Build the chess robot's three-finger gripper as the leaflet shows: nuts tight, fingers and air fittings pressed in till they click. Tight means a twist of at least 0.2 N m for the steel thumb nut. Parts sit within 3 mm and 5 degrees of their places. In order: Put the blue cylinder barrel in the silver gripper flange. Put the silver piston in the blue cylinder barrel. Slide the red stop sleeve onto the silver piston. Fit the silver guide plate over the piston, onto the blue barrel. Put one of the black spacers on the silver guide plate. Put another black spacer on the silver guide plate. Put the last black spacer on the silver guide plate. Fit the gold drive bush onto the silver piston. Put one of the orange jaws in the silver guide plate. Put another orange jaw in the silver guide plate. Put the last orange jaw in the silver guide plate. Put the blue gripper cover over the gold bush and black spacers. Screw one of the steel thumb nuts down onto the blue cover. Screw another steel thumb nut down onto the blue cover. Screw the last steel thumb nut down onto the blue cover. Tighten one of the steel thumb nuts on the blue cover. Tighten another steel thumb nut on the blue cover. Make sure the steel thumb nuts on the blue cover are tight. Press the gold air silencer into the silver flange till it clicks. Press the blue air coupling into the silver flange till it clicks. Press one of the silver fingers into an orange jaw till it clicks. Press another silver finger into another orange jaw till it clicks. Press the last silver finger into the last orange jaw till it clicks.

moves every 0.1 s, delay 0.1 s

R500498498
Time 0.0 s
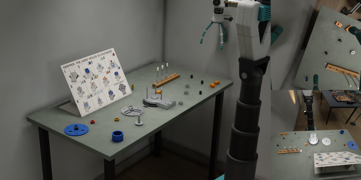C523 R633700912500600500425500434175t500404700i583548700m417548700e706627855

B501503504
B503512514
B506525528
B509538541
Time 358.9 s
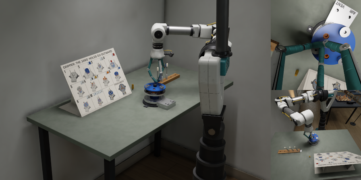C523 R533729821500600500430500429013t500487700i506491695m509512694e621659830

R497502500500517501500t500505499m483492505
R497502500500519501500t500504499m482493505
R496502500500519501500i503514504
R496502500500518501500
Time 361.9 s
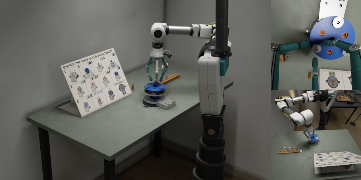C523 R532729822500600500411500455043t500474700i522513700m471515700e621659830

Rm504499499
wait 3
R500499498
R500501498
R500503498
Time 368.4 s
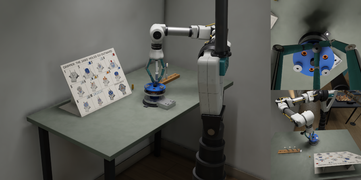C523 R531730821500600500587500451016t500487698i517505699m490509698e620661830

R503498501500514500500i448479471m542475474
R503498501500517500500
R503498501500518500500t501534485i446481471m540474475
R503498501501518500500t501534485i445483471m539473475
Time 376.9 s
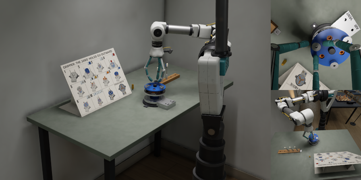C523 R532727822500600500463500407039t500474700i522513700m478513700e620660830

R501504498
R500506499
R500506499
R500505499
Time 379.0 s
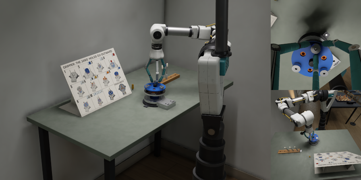C523 R532730822501600500591499459036t500476699i521512700m479512700e620661830

R501498499
R501499499500500500500
R500499499
hold
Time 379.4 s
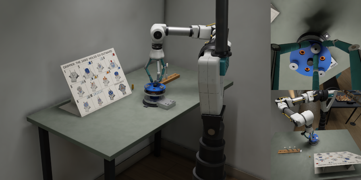C523 R532730822500600500594500465035t500476699i521512700m479512700e620660830

hold
Rt500505500i495497500m506497500
Rt500511500i490494500m510495500
Rt500505499i493496498m507496498
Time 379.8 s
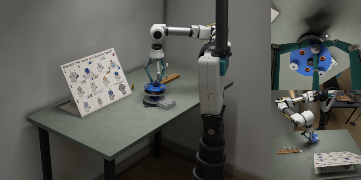C523 R532730822500600500594500465033t500477699i520511700m480511700e620661830

Rt500516494i479488491m521488491
Rt500526489i468481483m534480482
hold
Ri468482484
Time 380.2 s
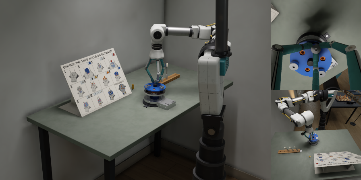C523 R532731822500600500594500465017t500485698i513507698m487507699e620661830

Rt500527489i464480481m537480481
Rt500531486i459477477m541477477
Rt500534484i455475473m545475473
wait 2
R501497499500503500500
R501497499500507500500
R501497499501509500500
R501497499501509500500
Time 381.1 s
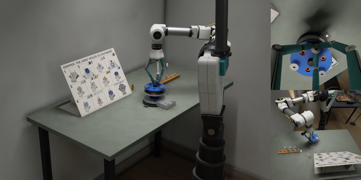C523 R531731822500600500593499462017t500486697i514507698m487507698e620661830

R501497499501508500500
R502497499500508500500
R502497500500507500500t500533485i453477473
R502497500500507500500
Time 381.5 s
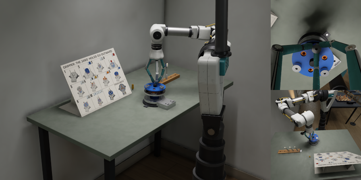C523 R531731821501600500589500454017t500486697i515506698m489508698e620661830

R502497499500506500500
R501497498500505500500i454479474m543472473
R501498498500505500500
R501498498500506500500i454481474m543471473
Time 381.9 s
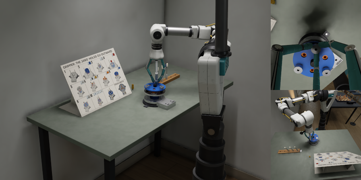C523 R532731822501600500585499447016t500486697i513505698m488509699e620661830

R501497498501507500500
R501497498501508500500i453482473m543470472
R501497498501509500500
R501497498500511501500i452484474m542469473
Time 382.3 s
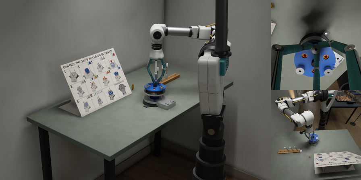C523 R532731822501600500580500441016t500486697i514504698m488510699e620661830

R501497498500514501500t500529488i456487478m537470477
R501497498500516500500t500533486i451486474m541466472
R500498498500517500500m540465472
R500498498500518500500i451488474
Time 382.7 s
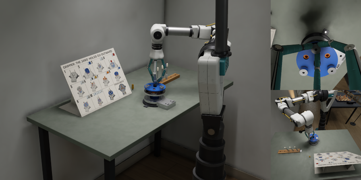C523 R532731822500600500571500429016t500486697i514502698m489511699e620660830

R501497498500518500500i450490474m538463472
R501497498500518500500i449491474m537461472
R501497498500518500500i449493474m537459471
R500497497501518500500t501532486i449495474m536458471
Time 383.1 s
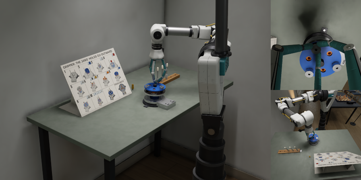C523 R532731822500600500555500416016t500486697i514500698m491513698e620660830

R500497497501515500500t501532486i449497475m534456472
R500497497500511500500t501532486i449498475m533454472
R501498498500497500500t501532486i448500475m531453472
Rt501532486i448502475m530452471
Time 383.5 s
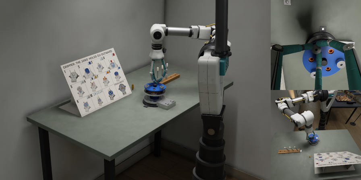C523 R532731822500600500539500408016t500486697i514498697m493514698e620661830

Rt501532486i447503475m529450471
Rt501532486i447504475m529449471
Rt501532485m529449470
R500498499500501500500t501533485
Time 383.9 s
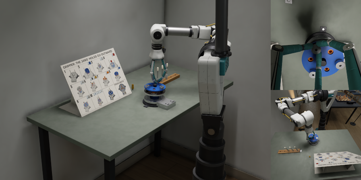C523 R532731822500600500545500410016t500486697i514499697m493514698e620661830

R500498499500504500500t502533485
R501497498500506500500t502532486
R501497498500508500500t502532486
R501497498500508500500t502532486
R501497498500507500500t502532486
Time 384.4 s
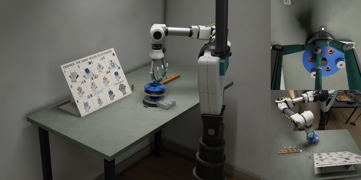C523 R532731822500600500540500408016t500486697i514499697m493514698e620661830

R501498498500499500500t502532486
Rt502532486i451506477
Rt502531486
Rt502531486
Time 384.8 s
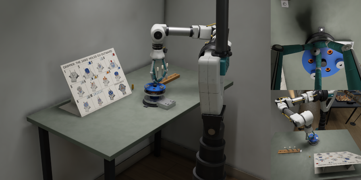C523 R533731822501600500538499407013t500487697i509497696m490515698e620660830

Rt502531486
R500498498500500500500t502531486i454506478
Rt502531486
Rt502531486
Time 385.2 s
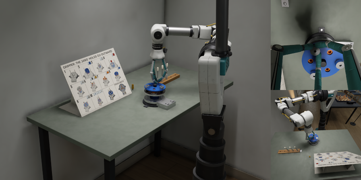C523 R533731822501600499538499408013t500488696i508498696m489514698e620660830

Rt502531487
Rt502531487
R500498498t502530487i456507479
Rt502530487
Rt501530487
Rt501530487i457507480
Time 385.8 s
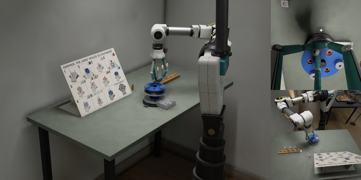C523 R533731822501600499538499408012t500488696i507497696m488514699e621659830

Rt501530487m535449469
R498498498501495501500t501517494i476498490m526472485
R495497497501484502500t500502499i498500499m502497499
R494497496501470502500t500499500i501500500m500501500
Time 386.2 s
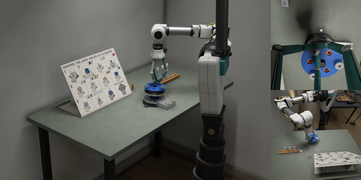C523 R533731822501600499541499409013t500487696i507497696m487514699e621659830

R494497496501457501500t500499500i500501500m499500500
R496497496501448501500t500499500i499500499m499500500
R498497496501443500500t500499499i498500498m498501500
R499497497501450500500t500494501i503505499m496500500
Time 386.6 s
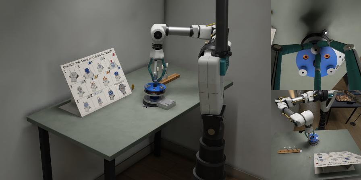C523 R532730822500600500579501439021t500484697i514502698m486515699e621660830

R499498497500468500500t500491502i506508500m495498500
Rt500491503i506510501
Rt500497501m498498500
Rt500502500i501502501
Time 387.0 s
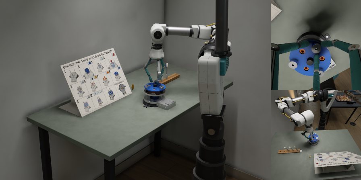C523 R531730822499600500596501471036t500474699i520511698m481513699e620660830

hold
Rt500501501m501498501
Rt500505500i495497500m505496500
Rt500511500i491495500m509494500
Rt500509497i490494497m510494496
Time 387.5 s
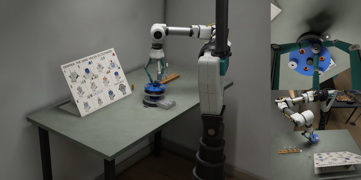C523 R531730822499600500596501471031t500477700i520511699m482511700e620660830

Rt500520493i475486490m525485489
Rt500531485i461477478m540477477
Rt500527488i465480481m536480481
Rt500525490i467481483m534482483
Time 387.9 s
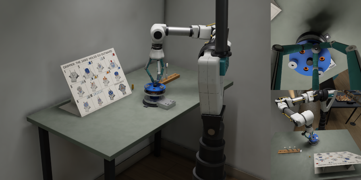C523 R531730821499600500596501471017t500486697i514508698m487507698e620660830

Rt500528488i462478479m538480479
Rt500531486i458475476m542478476
Rt500533485i456474474m545477474
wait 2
R501498500500503500500
R501498500500506500500
R501498500500509500500
R501498500501509500500
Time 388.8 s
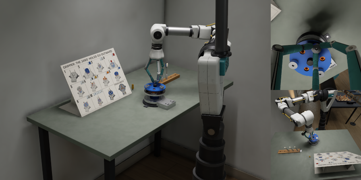C523 R531730821500600500595500469016t500486697i514508698m487507698e620660830

R501498500501508500500
R501498500501508500500
R501498500500507500500i454476473
R502498500500506500500
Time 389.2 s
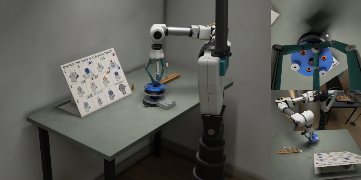C523 R531730821500600500592500460016t500486697i515507698m489508698e620661830

R502498500500506500500
R502498500500506500500t500532486i453478474m541474475
R502498501500506500500
R502498501500507500500i452480473
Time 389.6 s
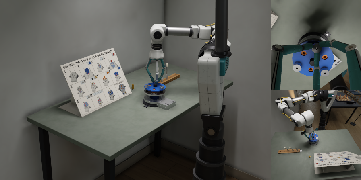C523 R531730821500600500589500454017t500486697i516506698m490509698e620660830

R502498501501508500500
R502498500501508500500
R502498500501507500500i451481473m539472475
R502498500500506500500
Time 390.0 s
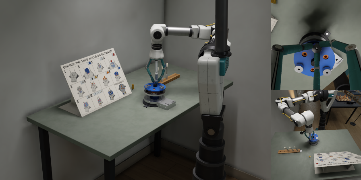C523 R531730821500600500585500447017t500486697i516505698m490510698e620660830

R502498500500505500500i450482472m539470474
R501498499500505500500i452483473
R501498498500504500500t501525490i460489481m533473481
R500498498500505500500t501521492i466493485m528475484
